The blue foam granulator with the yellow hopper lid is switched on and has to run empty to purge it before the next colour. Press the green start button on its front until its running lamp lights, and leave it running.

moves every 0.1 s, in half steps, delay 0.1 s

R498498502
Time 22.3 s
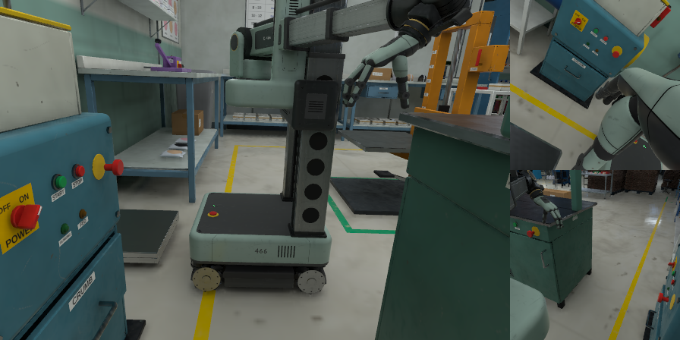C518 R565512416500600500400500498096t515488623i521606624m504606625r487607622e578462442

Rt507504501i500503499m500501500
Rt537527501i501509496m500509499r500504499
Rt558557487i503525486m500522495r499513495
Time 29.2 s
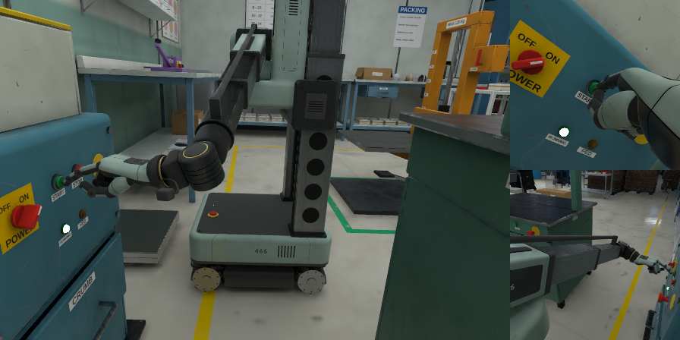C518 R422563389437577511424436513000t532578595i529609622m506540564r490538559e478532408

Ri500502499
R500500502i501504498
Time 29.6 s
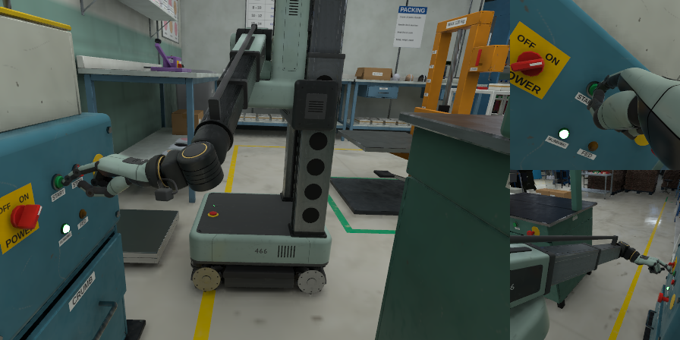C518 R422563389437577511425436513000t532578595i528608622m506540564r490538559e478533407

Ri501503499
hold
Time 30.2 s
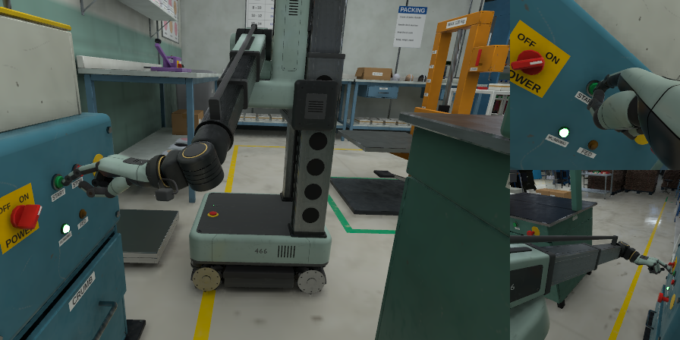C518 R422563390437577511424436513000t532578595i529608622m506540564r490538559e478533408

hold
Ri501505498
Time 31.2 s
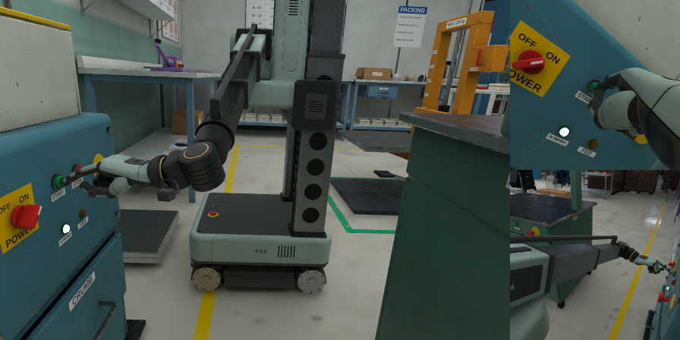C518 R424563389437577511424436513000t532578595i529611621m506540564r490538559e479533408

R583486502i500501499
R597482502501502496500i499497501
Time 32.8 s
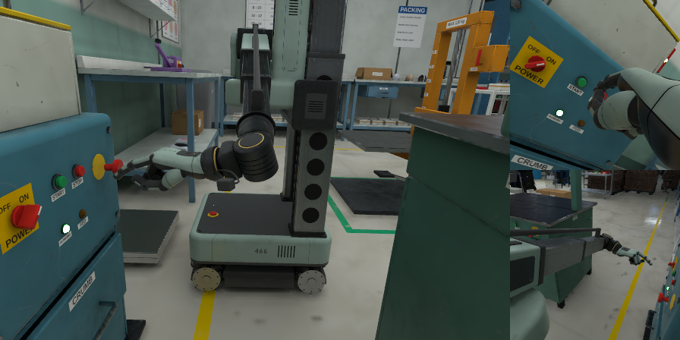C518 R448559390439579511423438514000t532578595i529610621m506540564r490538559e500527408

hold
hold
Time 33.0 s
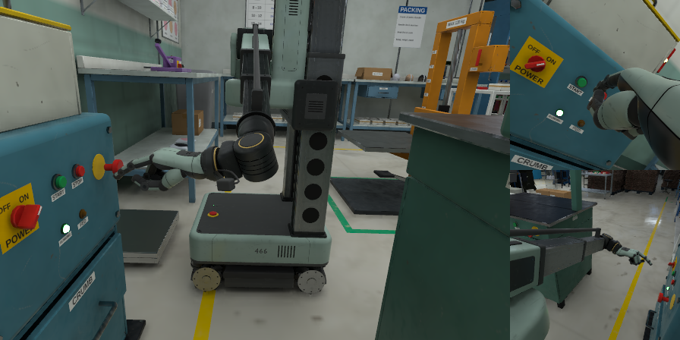C518 R448559390439579511423438514000t532578595i529610621m506540564r490538559e500527408

hold
hold
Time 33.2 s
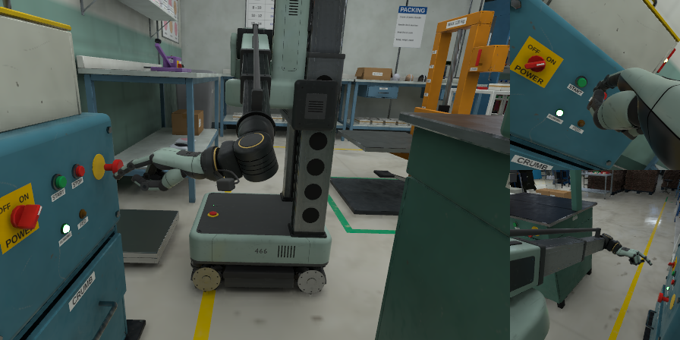C518 R448559390439579511423438514000t532578595i529610621m506540564r490538559e500527408

hold
hold
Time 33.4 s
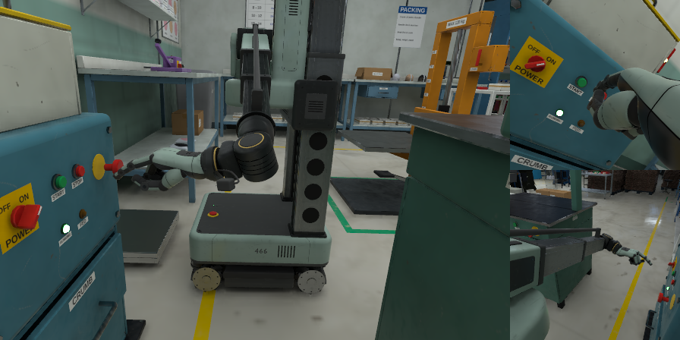C518 R448559390439579511423438514000t532578595i529610621m506540564r490538559e500527408

hold
hold
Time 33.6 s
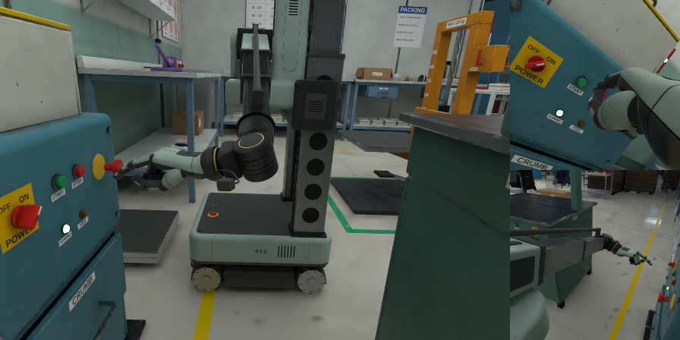C518 R448559390439579511423438514000t532578595i529610621m506540564r490538559e500527408

hold
hold
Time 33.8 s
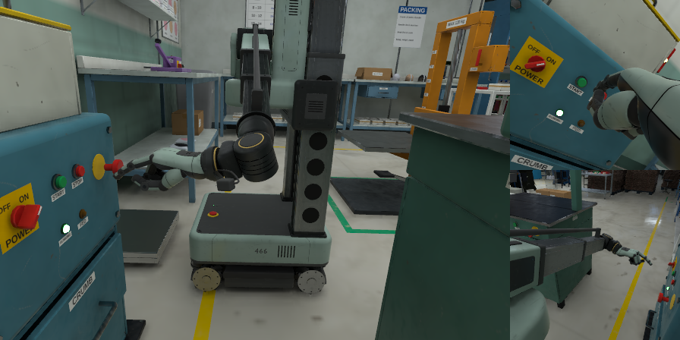C518 R448559390439579511423438514000t532578595i529610621m506540564r490538559e500527408

hold
hold
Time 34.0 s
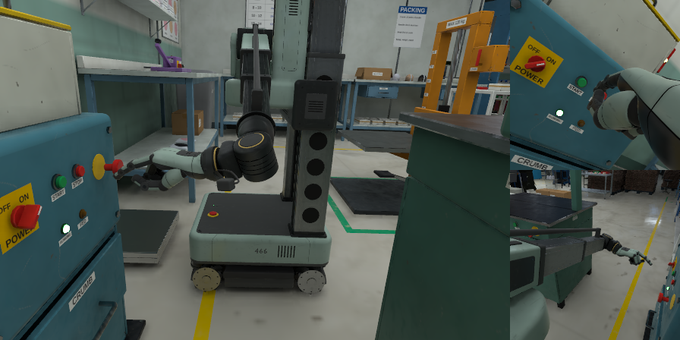C518 R448559390439579511423438514000t532578595i529610621m506540564r490538559e500527408

done
